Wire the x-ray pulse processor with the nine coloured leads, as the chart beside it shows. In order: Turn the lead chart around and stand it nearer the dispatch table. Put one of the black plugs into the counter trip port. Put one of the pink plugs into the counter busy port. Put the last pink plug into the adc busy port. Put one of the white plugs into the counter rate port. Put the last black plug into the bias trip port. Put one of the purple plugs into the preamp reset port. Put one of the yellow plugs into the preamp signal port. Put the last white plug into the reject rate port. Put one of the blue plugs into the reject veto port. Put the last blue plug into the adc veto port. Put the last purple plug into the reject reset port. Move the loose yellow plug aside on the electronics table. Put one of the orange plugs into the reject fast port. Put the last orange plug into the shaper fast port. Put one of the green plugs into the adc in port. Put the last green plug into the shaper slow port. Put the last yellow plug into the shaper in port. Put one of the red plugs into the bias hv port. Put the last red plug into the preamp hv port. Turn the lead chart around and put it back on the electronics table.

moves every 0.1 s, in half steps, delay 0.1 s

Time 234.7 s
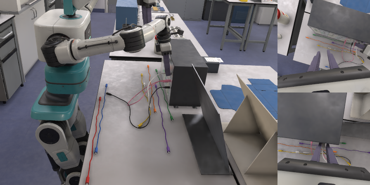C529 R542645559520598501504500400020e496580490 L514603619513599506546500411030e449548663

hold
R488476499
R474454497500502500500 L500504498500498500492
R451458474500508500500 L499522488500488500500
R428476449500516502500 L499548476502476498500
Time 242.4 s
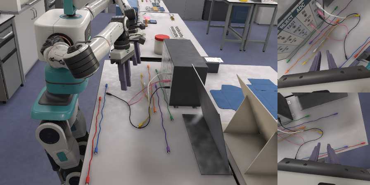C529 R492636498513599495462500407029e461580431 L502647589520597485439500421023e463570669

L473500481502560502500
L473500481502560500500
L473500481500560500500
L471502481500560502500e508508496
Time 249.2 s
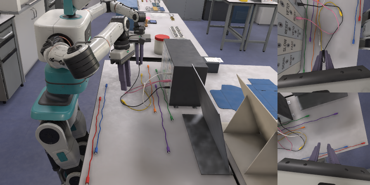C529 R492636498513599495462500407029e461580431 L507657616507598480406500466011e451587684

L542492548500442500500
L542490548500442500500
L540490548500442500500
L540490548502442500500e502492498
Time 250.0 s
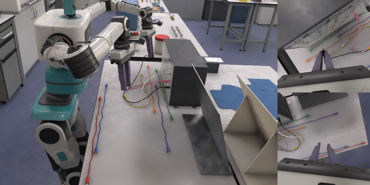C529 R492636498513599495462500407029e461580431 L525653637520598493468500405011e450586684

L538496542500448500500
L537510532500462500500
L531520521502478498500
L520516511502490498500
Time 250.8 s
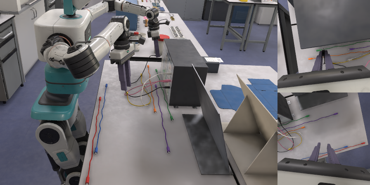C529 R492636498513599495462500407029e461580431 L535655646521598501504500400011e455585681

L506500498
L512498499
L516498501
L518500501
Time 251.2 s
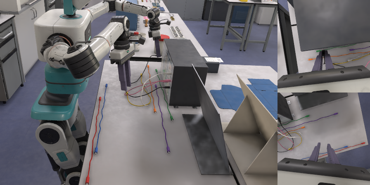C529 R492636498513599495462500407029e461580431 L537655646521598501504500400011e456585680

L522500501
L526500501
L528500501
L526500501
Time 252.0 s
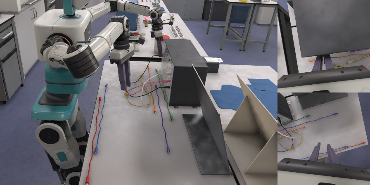C529 R492636498513599495462500407029e461580431 L539655646520598501504501400011e459585678

L494500500
hold
hold
L496498500500500502510
hold
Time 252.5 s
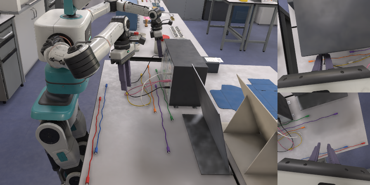C529 R492636498513599495462500407029e461580431 L539655646521598501504500400011e458585679

hold
hold
hold
L498500500
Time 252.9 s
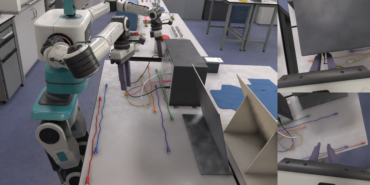C529 R492636498513599495462500407029e461580431 L539655646521598501504500400021e458585679

hold
hold
hold
R523514483498516498492 L488476499500498500500
R547530466498532496500 L472450495500496500500e478480509
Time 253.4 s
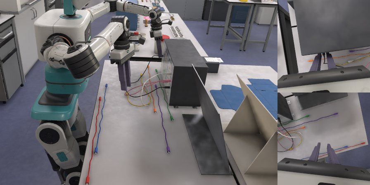C529 R493636498513599495461500408029e461580431 L538654646520598501504500400021e458585679

R566542453498544496500 L449440478498492502500e472476511
R580550443496552494500 L430442459500486504500e472478511
R587554440494556494500 L426440443500482504500e484474501
R589554438492556492500 L431438431500482504509e496468492
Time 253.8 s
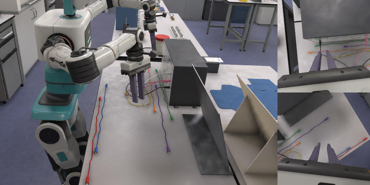C529 R508646487512598488431500428029e461584430 L526641640520598503513500401021e452581682

R591554438492556492500 L433436427500482504500e505462484
R589554438492556494500 L433434427498482504500
R583554439492554494500 L433434425498484506500
R574552445492548496500 L433436425498484506500
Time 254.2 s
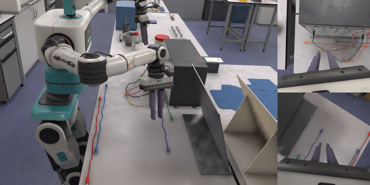C529 R527658473508597478407499463021e468588434 L511627624518598505526500403030e452573679

R556546458494534496500 L433436425498482504500
R533540473496520496500 L435434427498482504500e508440458
R515522487 L435436429498484504500
L441442433498484504500
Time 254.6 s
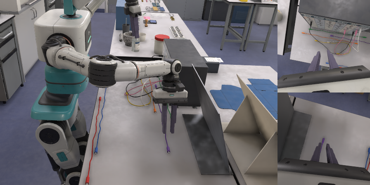C529 R537668465503596473401499485021e475591439 L497612608515599506539500408030e454562672

L454456450498488504500
L468468463498492504500
L483484479
hold
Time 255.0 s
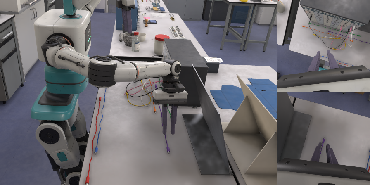C529 R538668465504596473401500485021e475592439 L488604598513599507546500411030e454552664

L500500500
hold
R500504500
R500524494500502500500
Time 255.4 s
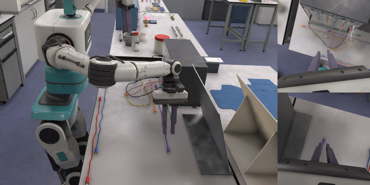C529 R538668465504596473401500485021e475592439 L488603598512599506546500411030e454552663

R503548486
R505562482500502500500
R503562482500502500500
R501550486e506512504
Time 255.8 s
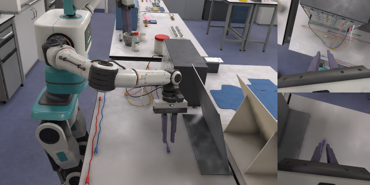C529 R538679462504596473401500487021e475595439 L488603598512599506546500411030e455552663

R500536490
R502518494
hold
hold
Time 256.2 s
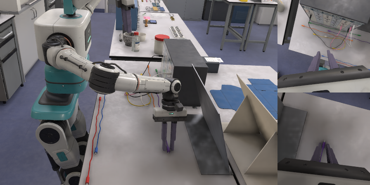C529 R539685460504596473401500487021e476598440 L488604598512599506546500411030e455552663

R500500500500500500478
hold
hold
hold
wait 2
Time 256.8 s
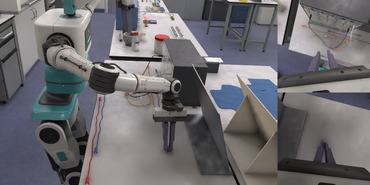C529 R539685460504596473401500487011e476598440 L488604598512599506546500411030e455552663

hold
hold
R496472508 L499510524
R487442511 L498522548
R468422499 L497530572
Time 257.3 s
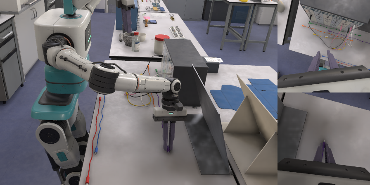C529 R538683461504596473401500487011e476597439 L488604600512599506546500411030e454553665

R453414480 L496536586e457554562
R456408460 L494540592e449560562
R466404447 L494540594e447566558
R472400443 L496538588e450564548
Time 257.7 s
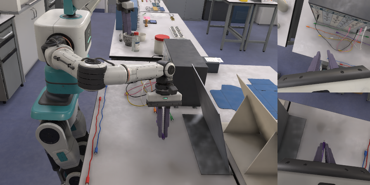C529 R530664457505596473401501486011e466591432 L487612618513599506546499411030e445565679

R474400443 L497536580e452558538
R476400441 L497526562
R477400441 L498518544
R474400441 L499510522
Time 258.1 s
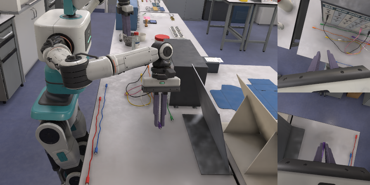C529 R524642444504596473401501486011e456587426 L486620635512599505546499411030e434578688

R477400441 L500504506
R482404443e488468501
R492414452e490454508
R511438466e505450516
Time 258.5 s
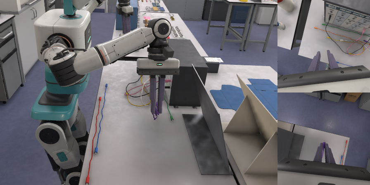C529 R519620431504596473401500487011e451582425 L486621638512599506546500411030e433580689

R527466487e515464519
R523490523498494498500e511480513
R511506563500488494500e502492504
R506512594502482490500
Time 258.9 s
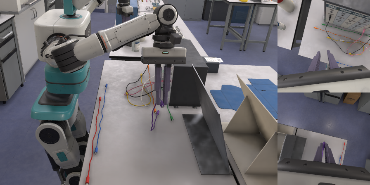C529 R523611429504596473401500485011e453574428 L486621638512599506546500411030e433580689

R505514616505478488500
R507516624504476490500
R507518626504476490500
R507518628506476490500e525482521
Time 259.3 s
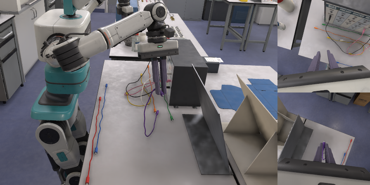C529 R524614453516595475405508470011e454574429 L486621638512599506546500411030e433580689

R506516630508476490500e529478527
R506516630508476490500e535480532
R506518630508476490500e539480536
R506518630508476490500
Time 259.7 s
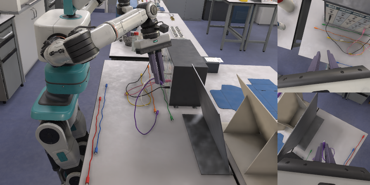C529 R526618481527595482413517453011e461569436 L486621638512599506546500411030e433580689

R506516630508474490500 L500500500
R508516630508474490500
R508516630510474490500
R508516632510474490500
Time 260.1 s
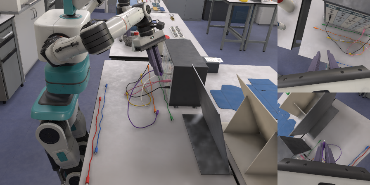C529 R527622510536593493425525439011e472565446 L486621638512599506546500411030e433580689

R508516632510476492500
R508516632510476492500
R508518632510474492500
R508516632512474493500e535504574
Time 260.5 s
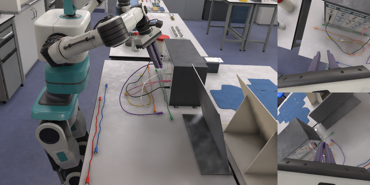C529 R528625539542591506439533428011e482565461 L486621638512599506546500411030e433580689

R508516632512474493500
R508516632512474493500
R510516633512474493500
R510516633512476493500
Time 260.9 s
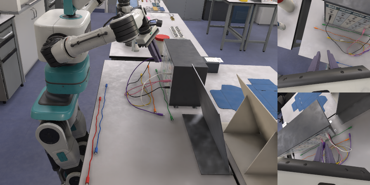C529 R530629568543588521455541421011e490567479 L486621638512599506546500411030e433580689

R508514632512476495500
R508514632514474495500
R508516632514474495500e509532580
R508516632514474495500
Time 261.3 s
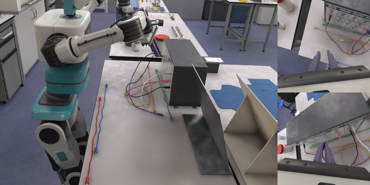C529 R531633596541584536472549417011e494573498 L486621638512599506546500411030e433580689

R509522628514474497500
R509552608514472497500
R509580580516472497500
R506600544516474499500
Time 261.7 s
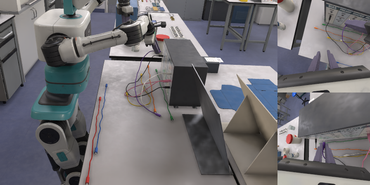C529 R532640623534579551490557418011e495584515 L486621638512599506546500411030e433580689

R505606514512478499500
R512586501508486498500
R518560497
R514530499
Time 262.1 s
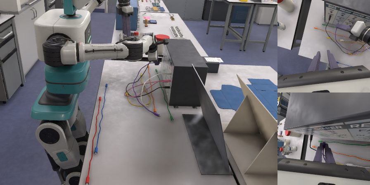C529 R534661629525574562503564423011e496601515 L486621638512599506546500411030e433580689

R504510500500500500500
hold
hold
R508500500
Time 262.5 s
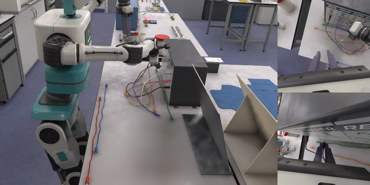C529 R535665629525574563503564423011e496604516 L486621638512599506546500411030e433580689

R514500503
R516500503
R518500501
R522500501
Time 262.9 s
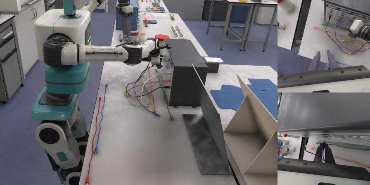C529 R538665629525574563503564423011e496604517 L486621638512599506546500411030e433580689

R528500501
R530502501
R528502501
R514502501
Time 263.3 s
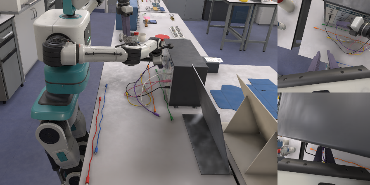C529 R540665629523574563503564423011e495606519 L485621638513599506546500411030e433580689

R508502500
R502502500
R496502500
hold
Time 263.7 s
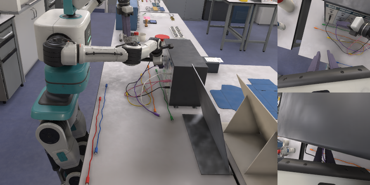C529 R540665629525574563503564423011e495605518 L486621638512599506546500411030e433580689

hold
R496500500
hold
R496500500500498500510
hold
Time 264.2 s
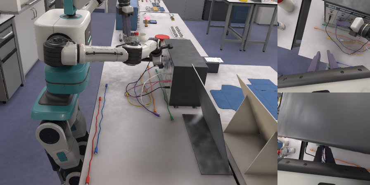C529 R540665629525574563503564423011e495605517 L486621638512599506546500411030e433580689

R496500500500500502500
hold
R498500500
hold
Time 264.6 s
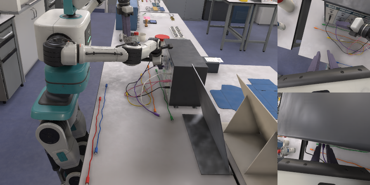C529 R539665629525574563503564423021e495605517 L486621638512599506546500411030e433580689

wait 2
R495472484
R489442472
R491412476
R491396480498500500500 L502502500500496500492
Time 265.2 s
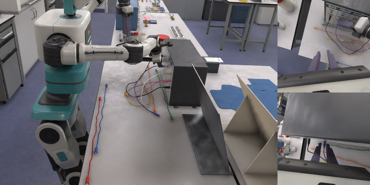C529 R538658626525574563503564424021e497601513 L486621638512599506546500411030e433580689

R482410451492504502500 L514516497502486498500
R470438415486508503509 L526534489502472496500
R461468388482508503500e497438420 L539548482504460494500
R457490378480508505500 L549558480506450494500
